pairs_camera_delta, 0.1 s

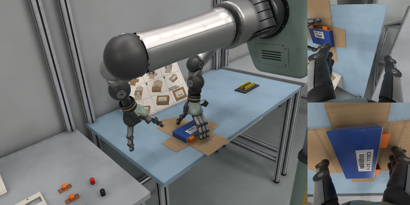R 176 128 1161, -4 94 35, 64 29 -71, 126, tips 0 -85 140, 23 83 141, 0 83 141, -23 83 141. L -36 127 962, 35 73 59, -68 63 -38, 126, tips 0 76 145, 23 -74 147, 0 -74 147, -23 -74 147. Base. Camera 649, -9 -90 -42

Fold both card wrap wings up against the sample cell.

R: position x=+0 y=-3 z=-1 thumb thumb_x=+0 thumb_y=+1 thumb_z=+0 index index_x=+0 index_y=+1 index_z=+0 middle middle_x=+0 middle_y=+0 middle_z=+1 ring ring_x=+0 ring_y=+0 ring_z=+0 | L: rotation rx=+0.0 ry=-0.1 rz=+0.1 | base forward=+0 left=+0 turn_left=+0.0
